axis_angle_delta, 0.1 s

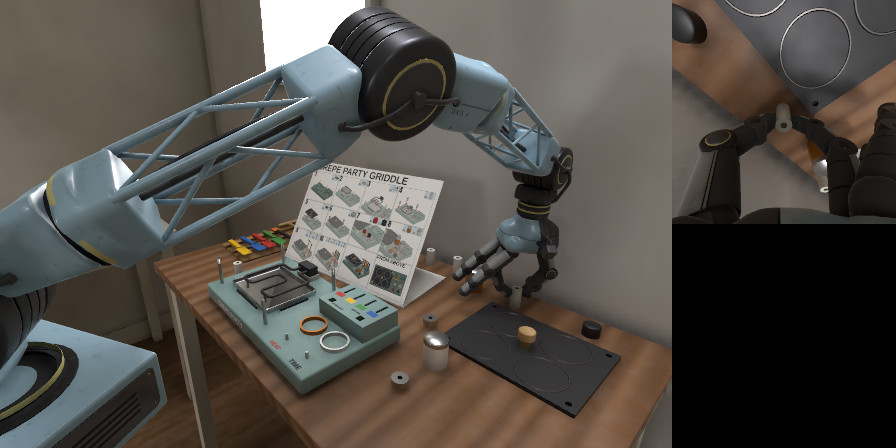R 744 -548 45, 5 5 -100, -31 95 3, 17, tips 0 -22 175, 30 121 160, 0 18 177, -30 122 160. Base. Camera -105 -478 484, 87 36 -34, 38 -93 -3

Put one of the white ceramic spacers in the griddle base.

position: 0.0 -0.1 0.9; gripper: 0.1; thumb: 0.0 0.8 -0.3; index: 0.0 -0.8 0.6; middle: 0.0 -1.3 -0.4; ring: 0.0 -0.8 0.6
base: 0.0 0.0 0.0
